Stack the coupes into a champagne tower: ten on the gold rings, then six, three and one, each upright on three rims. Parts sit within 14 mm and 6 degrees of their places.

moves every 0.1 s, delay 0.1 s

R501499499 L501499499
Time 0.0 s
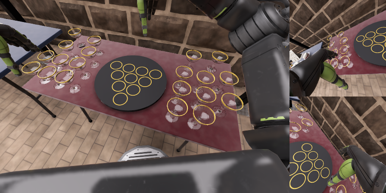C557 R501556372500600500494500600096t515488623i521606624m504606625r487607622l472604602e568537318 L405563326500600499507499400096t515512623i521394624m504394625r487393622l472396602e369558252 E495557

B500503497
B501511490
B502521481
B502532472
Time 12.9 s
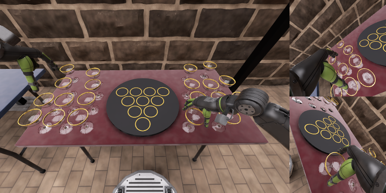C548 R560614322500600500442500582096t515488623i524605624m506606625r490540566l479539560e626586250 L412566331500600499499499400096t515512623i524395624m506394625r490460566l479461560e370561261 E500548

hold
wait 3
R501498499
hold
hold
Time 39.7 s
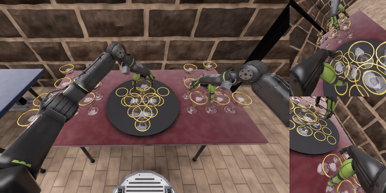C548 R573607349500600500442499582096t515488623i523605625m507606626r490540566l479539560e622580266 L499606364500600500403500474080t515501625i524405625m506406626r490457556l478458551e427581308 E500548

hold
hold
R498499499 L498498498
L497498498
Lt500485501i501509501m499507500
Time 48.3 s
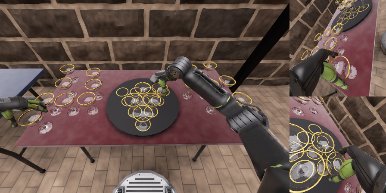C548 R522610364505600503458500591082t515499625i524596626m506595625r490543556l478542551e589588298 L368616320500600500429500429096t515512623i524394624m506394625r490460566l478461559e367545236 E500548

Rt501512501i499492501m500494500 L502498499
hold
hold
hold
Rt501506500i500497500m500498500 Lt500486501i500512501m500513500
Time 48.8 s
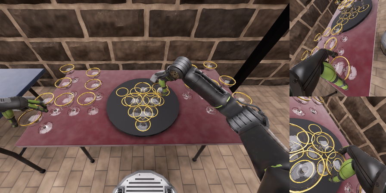C548 R522610364505600503458500591081t515499625i523595626m506595625r490543556l478542551e589588298 L369616320500600500429500429096t515512623i524394624m506394625r490460566l478461559e367545236 E500548

Rt500501500i500501500m500501500
Rt500498500i500502500m500502500 Lt500487501i500512500m500512500
Rt500496500m500504500 Lt500498502i500497500m500498500
Rt500492499i500504500m500511500r500499502l500499501 Lt500493503i500499502m500500501r500500498l501500498
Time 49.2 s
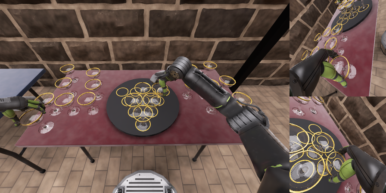C548 R522610364505600503458500591085t515496625i524598626m506596625r490543556l478542551e589588298 L369615320500600500429499429085t515504625i524405625m506404625r490460566l478461559e367545236 E500548

Rt500491498i500507498m500510500r500497503l501497503 Li499501502m500501501r500500497
Rr500498506l501498505 Lt500489501i499506501m500505500l501500497
Rt500498500i500504499r500499504 Lt500488501i499507500m500506500r500500497
Lt500488501i500506500r500500497l500500498
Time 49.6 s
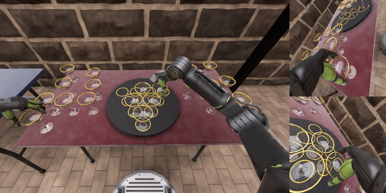C548 R522610364505600503458500591096t515487623i524604625m506606626r490540560l479539555e589588298 L369615320500600500429500429084t515502626i523403626m506403626r490460563l479461557e367545236 E500548

Ri500501500r500501504l500501503 Lt500488501i500506501m500506500l500500498
Li500506501m500507500r500500497l500499498
Ll501499498
Rr500500502l500500501
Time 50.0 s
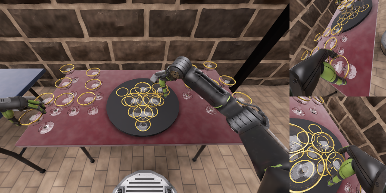C548 R522610364505600503458500591096t515488623i524606624m506607626r490541564l478540558e589588298 L369616320500600500429500429082t515501625i524404626m506404625r490460560l479460554e367545236 E500548

Rr500499501 Lr500499498l500499498
R501496499l500499501 L501493499
R501490499 L501483499
R502483499500499501500 L503470500501499500500t501488501r499499499l500499499
R503478499 L507458501501498500500
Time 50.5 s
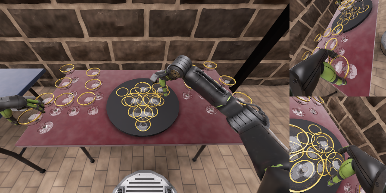C548 R522608364506600503458500591096t515488623i524606624m506607626r490540566l478539559e589587299 L369613320500600500429500429082t515501625i524404626m506404625r490459558l479459552e367544235 E500548

R508478498500499501500e506487503 L514453503500497500500
R515482497 L521453507500497500500r500499499
R523489496500498500500 L528459510500497500500
R529494495499497500500 L536466514500497500500
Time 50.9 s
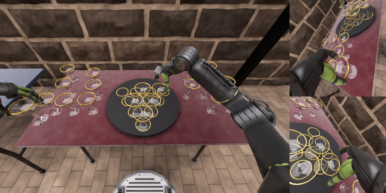C548 R526600363504600503457499590096t515488623i524606624m506607626r490540566l478539559e592583299 L374594322500600500432500426081t515501625i524404626m506404625r490458557l478458551e368539233 E500548

R530498494499497501500 L537475514500497500500
R526499494 L533484512500497499500e496529516
R523499495500498500500 L529490511500497499500e496557524
R523499495500497500500 L529492512500497499500e502565535
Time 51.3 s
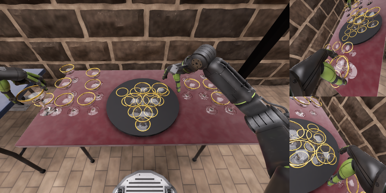C548 R537599361503600502454500589096t515488623i524606624m506607626r490540566l478539559e600582294 L389583328500600500436500423081t515501625i524404626m506404625r490458556l478458551e366545238 E500548

R528500495499497501500 L536493515500496500500e508551538
R535500494499497501500 L546494518500496500500e512534542
R538500493500497501500 L549496518500496500500e514524540
R536499493500497500500 L548498518501496500500
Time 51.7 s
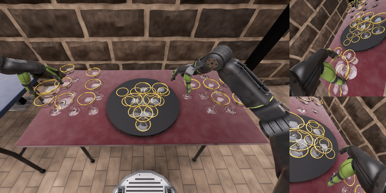C548 R550599359503600502449500586096t515488623i524606624m506607626r490540566l478539559e609581287 L405581335500600500440500420081t515501625i524404626m506404625r490458556l478458551e370567254 E500548

R535499493499496500500 L547500519501496500500
R536500493499496501500 L547502519500496500500
R536500493500497501500 L548502519500496500500
R536499493500497500500 L548502519500496500500
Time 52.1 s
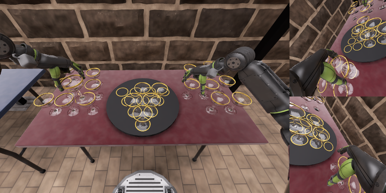C548 R565599356502600501445500583096t515488623i524606624m506607626r490540566l478539559e617579278 L426581344500600500445500417081t515501625i524404626m506404625r490458556l478458551e378574272 E500548

R535500493499496500500 L547503518501496500500
R535500493499496501500 L546507518501496499500
R535501493500497501500 L545511518500496499500
R535503493500497500500 L543516518500496500500t499488501r500499499
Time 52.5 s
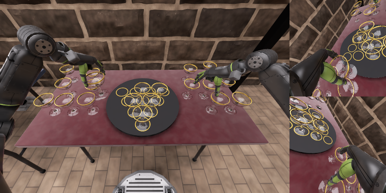C548 R581599353501600500440500580096t515488623i524606624m506607626r490540566l478539559e622577269 L447584352500600500450500413081t515501625i524404626m506404625r490458556l478458551e390578287 E500548

R534506493500497500500 L541522517501496500500
R530509494500498500500 L536527515501497500500
R525511495500498500500 L531531512501497500500
R519511496 L524532509
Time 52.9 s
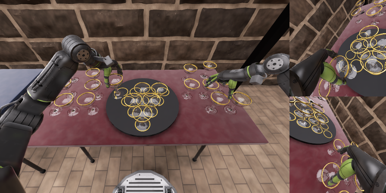C548 R596602350500600501437500578096t515488623i524606624m506607626r490540566l478539559e626575262 L465593360499600500455500411081t514500625i524404626m506404625r490457556l478458551e402582296 E500548

R512509497499499500500 L515526506500498499500
R508506497 L507517503
L502507501
hold
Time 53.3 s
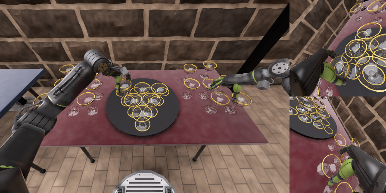C548 R602607349500600500435500576096t515488623i524606624m506607626r490540566l478539559e627575260 L473605363500600500458500409081t514500625i524404626m506404625r490457556l478458551e408588297 E500548

hold
Lt501488501
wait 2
R498499499 L498498499
L497499499
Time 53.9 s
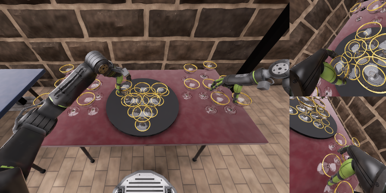C548 R603607349500600500436500576096t515488623i524606624m506607626r490540566l478539559e627575260 L473606363500600500458500409081t515500625i524404626m506404625r490457556l478458551e408588297 E500548

R498498499
hold
hold
R499500499
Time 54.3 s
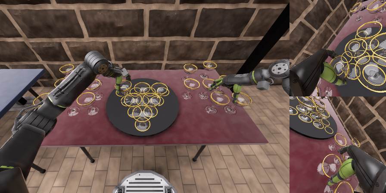C548 R602607349500600500436500576096t515488623i524606624m506607626r490540566l478539559e627575260 L473606363500600500458500409081t515500625i524404626m506404625r490457556l478458551e408588296 E500548

R499505499 L503502497501500502500
R499510499 L506506496502500503500
R499512499501500501500 L505508496503500503500
R499512499 L503507497503500503500
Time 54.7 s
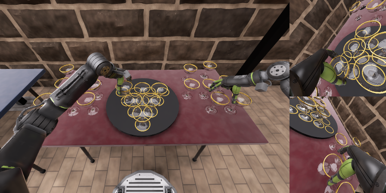C548 R602610349500600500436500576096t515488623i524606624m506607626r490540566l478539559e627575259 L474607362498600501458500409081t515500625i524404626m506404625r490457556l478458551e409589297 E500548

R499508499 L501505498
R499505499 L500503499
hold
L499499499
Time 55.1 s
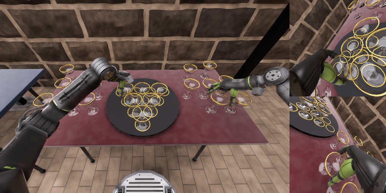C548 R602614349499600500435499576096t515488623i524606624m506607626r490540566l478539559e627577258 L475610362495600504458502409081t515500625i524404626m506404625r490457556l478458551e409590296 E500548

hold
hold
Rt500512501i500488501m500488500 L499499499t501494501i500503500m500503500
R499499499 Lt500499500i500501500m500501500
Rt500512500i500488500m500489499 Lt500502500i500498500m500498500
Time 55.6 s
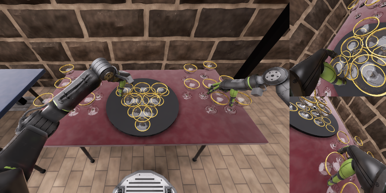C548 R602614349499600501435499576096t515491624i524603625m506604626r490540566l478539559e627577258 L475611362495600504458502409081t515500625i524404626m506404625r490457556l478458551e409591296 E500548

Rt500498500i500502500m500496500 Lt500504500i500496500m500496500
Rt500502500i500499500m500499500 Lt500508499i500496500m500490500r500501502l500501501
Rt500509501i500495501m500498500 Lt500509498i500493499r500503503l501502505
R499498499t500517501i500491501m500495500r500500497l501500497 Lm500495500r500502506l500501503
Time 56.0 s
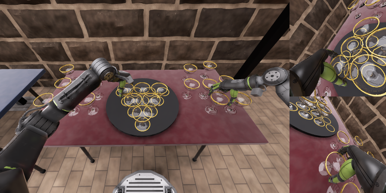C548 R602614349499600501435499576085t515496624i524597625m506595625r490540566l478539559e626577258 L475610362495600504458502409091t515506625i524400626m506399626r490457556l478458551e409590296 E500548

Rt500518501i499491501m500493500 Lt500503499r500501504l500502506
Rm500492500r500500497 Ll500501504
Ri499491501r500500497l501501498 Lr500500502
Rl501501498 Lt500501500r500500502l501500502
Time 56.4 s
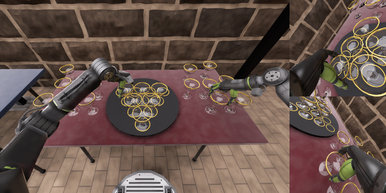C548 R602614349499600500435499576080t515500624i524595625m506594625r490540563l479539557e626577258 L475610362495600504458502409096t515512623i524395624m506394626r490459561l478461557e409590296 E500548

Rr500500497l501501498 Lr500500502
Rr500500497l500500498 Lr500500502
Lr500500502
Rt501516501r500501497l500500498 Lr500500502
hold
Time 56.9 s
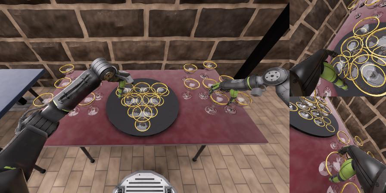C548 R602614349499600501435499576080t515500624i524595625m506594625r490540559l479540553e626577258 L475610362495600504458502409096t515513623i524395624m506394626r490460565l479461559e409590296 E500548

R499492499 L499497499
R499482499r499501499l500501499 L499493499
R497469500500498499500 L499488499
R493457502500497499500 L499484499
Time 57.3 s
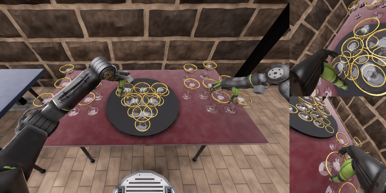C548 R602610349499600500435499576080t515500624i524595625m506594625r490542557l479541552e627576259 L475609362495600504458502409096t515512623i524395624m506394626r490460565l479461559e409590296 E500548

R485452505500496500500r500501499l500501499 L497483499499500499500
R477454508500495500500e490492528 L495483498499501499500
R469458512500495500500e486492533 L491485497
R463463514500494500500e482492536 L487487496500502500500
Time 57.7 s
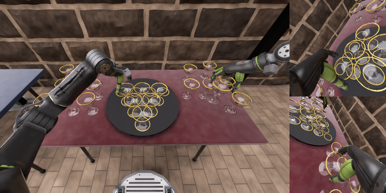C548 R594590352500600500430500572080t515500624i524595625m506594625r490542556l478542551e624573267 L474602362496600503457501410096t515512623i524395624m506394626r490460566l479461559e409587298 E500548

R458470515500494500500 L483492495499502499500
R456476516500495500500 L479495493499502499500
R454480517500494500500 L476498492
R453484518501494500500 L474499492500502500500
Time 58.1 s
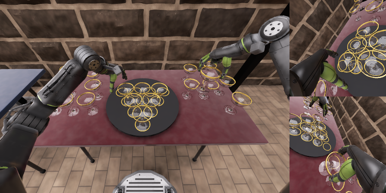C548 R576579359500600500424500565080t515500624i524595625m506594625r490542556l478542551e615570283 L466599359496600502455500411096t515512623i524395624m506394626r490460566l479461559e404585295 E500548

R452487518501494500500 L474500492500503499500
R451490518500494500500 L474499492500503499500
R451494518500494500500 L474499492499503500500
R451496519501494500500 L474500492499503500500
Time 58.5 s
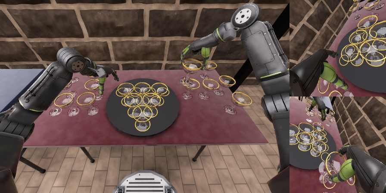C548 R555574368500600499418500558080t515500624i524595625m506594625r490542556l478542551e602566297 L455599356497600502451501413096t515512623i524395624m506394626r490460566l479461559e395585288 E500548

R451498519501494500500 L474500492
R451498518501494500500 L474500492500502499500
R452499518501494500500 L474500492500503499500
R452501519500494500500 L474501492499503500500
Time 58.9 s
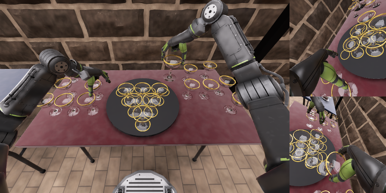C548 R533574377500600500413500550080t515500624i524595625m506594625r490542556l478542551e585562307 L443600353498600502448501415096t515512623i524395624m506394626r490460566l479461559e388584281 E500548

R454507518500494500500 L475503492499502500500
R459515516501495500500 L476505492499502500500
R468526512501495500500 L478507493500502500500
R480536507501495501500 L480508494500502500500
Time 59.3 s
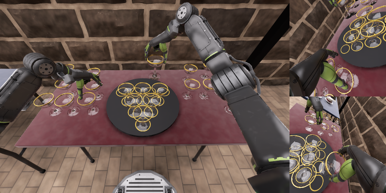C548 R514579385501600499409501542080t515500624i524595625m506594625r490542556l478542551e566557313 L432602350499600501445500417096t515512623i524395624m506394626r490460566l479461559e382582273 E500548

R491543503501496501500 L484509494500502500500
R499545501500496501500 L488508495
R501540499500496500500 L491507496499501499500
R501528498 L493505498
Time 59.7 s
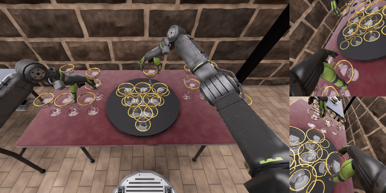C548 R510599387500600499407501536080t515500624i524595625m506594625r490542556l478542551e559564313 L425606348499600500443500418096t515512623i524395624m506394626r490460566l479461559e378581266 E500548

R500516498 L496502498500500500500
R501505499
hold
L501499499
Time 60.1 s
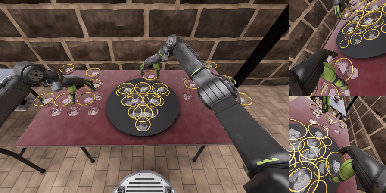C548 R510605387501600500406501535080t515500624i524595625m506594625r490542556l478542551e559569312 L424608348500600500443500418096t515512623i524395624m506394626r490460566l479461559e377581264 E500548

hold
Rt502516501i498490501r500501500
hold
R503498498 L503499499
Re503497501
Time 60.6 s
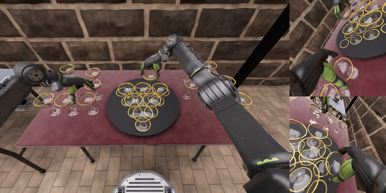C548 R510605387501600500406501535080t516500624i523595625m506594625r490543556l478542551e559569312 L424608348500600500443500418096t515512623i524395624m506394626r490460566l479461559e377581264 E500548

hold
Rt500516501
hold
R501499498 L501499499
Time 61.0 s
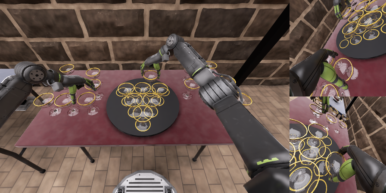C548 R511605387501600500406501535080t516500624i523595625m506594625r490543556l478542551e560568312 L424608348500600500443500418096t515512623i524395624m506394626r490460566l479461559e377581264 E500548

R501502495 L501504499
R502506492501499501500t499516501 L501510499
R502508492 L501513499
R501508494 L501513499
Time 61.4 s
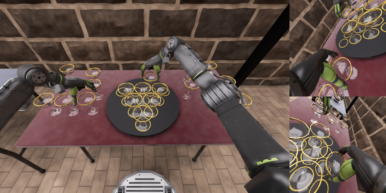C548 R511607385500600501406500534080t516500624i523595625m506594625r490543556l478542551e563571312 L424611348500600500443500418096t515512623i524395624m506394626r490460566l479461559e377582264 E500548

R501506496 L501510499
R501504498 L500505499
L500502499
L501500499
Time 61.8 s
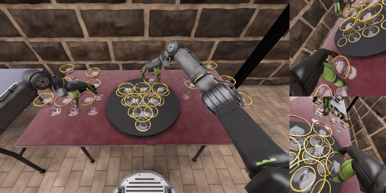C548 R511610384500600501406500534080t515500624i523595625m506594625r490543556l478542551e564574311 L424615348500600500443500418096t515512623i524395624m506394626r490460566l479461559e377583263 E500548

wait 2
Rt500513501i500492501m501494500 Lt500495502i500505501m500505500
Rt500505500i500497500m500498500 Lt500488502i500514501m500512500
Rt500499500i500501500m500501500 Lt500488501
Rt500497500i499503500m500503500 Lt500490500i500504500m500510500
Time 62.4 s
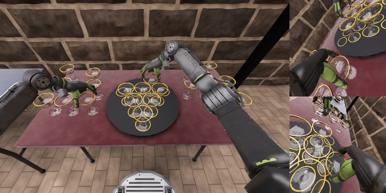C548 R511610384500600501406500534080t515499624i524595625m506594625r490543556l478542551e564574311 L424615348500600500443500418092t515508624i524401626m506399626r490460566l479461559e377583263 E500548

Rt500496500i499504500m500505500 Lt500499500i499498500m500498500
Rt500490499i500510499m500512500r500500503l500499501 Lt500495502i499502501m500499500r500500498l500500499
Rt500489498i500508499m500510500r500497506l501498505 Lt500490502i499507501m500503500r500500497l500500497
Rt500494499m500506500r500498504l500498504 Lt500488502l501500497
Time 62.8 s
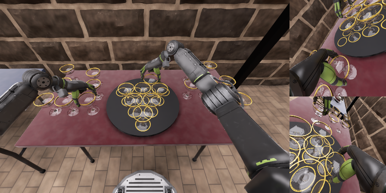C548 R511610384500600501406500534092t515493624i523601625m506600626r490543556l478542551e564574311 L424616348500600500443500418084t515503625i524404626m506404626r490460565l479461559e377583263 E500548

Rr500498506l501499506 Lt500487501i500509501m500506500r500500497
Rr500499505l500499504 Lm500506500r500500497l501499498
Rl501499504 Ll500500498
Rl500500502 Lr500500497l500500498
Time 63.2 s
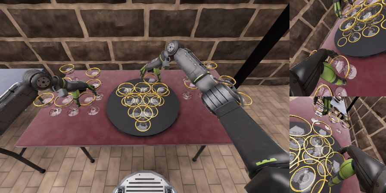C548 R511610384500600501406500534096t515487623i523606624m506606626r490540564l479539557e564574311 L424615348500600500443500418080t515501625i524405626m506405626r490460561l479460556e377583263 E500548

R501498499 L501497499l500500498
R501489499 L501490499r500499497l500499498
R502478498 L501480499
R509473496501502500500 L503468500500498500500
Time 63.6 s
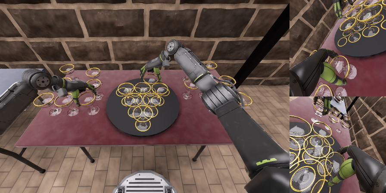C548 R511608384500600500406500534096t515487623i523606624m506606626r490540566l478539559e564573311 L424614348500600500443500418080t515501625i524405626m506405626r491460558l479460553e377583263 E500548

R519475493500503500500 L505458501500495500500i499508501r499499499l500499498
R534483489500505500500 L511453504500494500500
R546493486500506500500 L516454508500493500500
R552499484500506500500 L522458512500493500500t501488501r500499499
